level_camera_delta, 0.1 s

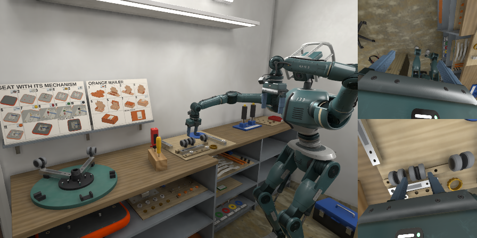R 99 506 1525, -10 98 16, 81 -1 58, 53. L 440 206 1013, 0 100 0, -26 0 97, 110. Base. Camera 1408, 0 25 97, 100 -1 0

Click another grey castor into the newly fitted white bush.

R500508500500499500500 L500500500 B500500500
